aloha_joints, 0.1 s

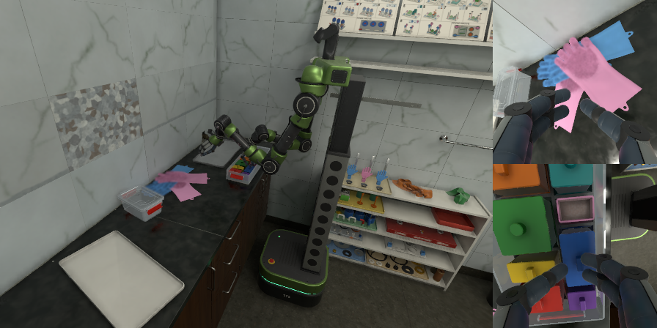R joints -46 -1 117 -27 -87 -138, 397 36 86, -2 2 -100, -100 3 2, 16, tips 0 -17 145, 12 16 146, -12 16 147. L joints 0 15 113 19 -109 64, 628 225 195, 61 28 -74, -26 -81 -52, 12, tips 0 15 145, 12 -14 147, -12 -14 146. Torso joints 686. Base. Camera -10 1477 866, 25 -85 -46, -95 -31 6
[-0.004, 0.266, 1.972, 0.331, -1.898, 1.119, 0.10, 0.000, 0.015, 0.145, 0.012, -0.014, 0.147, -0.012, -0.014, 0.146, -0.796, -0.017, 2.049, -0.466, -1.523, -2.412, 0.13, 0.000, -0.017, 0.145, 0.012, 0.016, 0.146, -0.012, 0.016, 0.147, 0.686, 0.000, 0.000, 0.000]

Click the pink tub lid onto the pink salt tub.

[-0.004, 0.267, 1.971, 0.331, -1.897, 1.119, 0.10, 0.000, 0.016, 0.145, 0.012, -0.014, 0.147, -0.012, -0.014, 0.146, -0.688, -0.024, 2.074, -0.477, -1.470, -2.474, 0.14, 0.000, -0.019, 0.146, 0.012, 0.017, 0.146, -0.012, 0.017, 0.147, 0.687, 0.000, 0.000, 0.000]
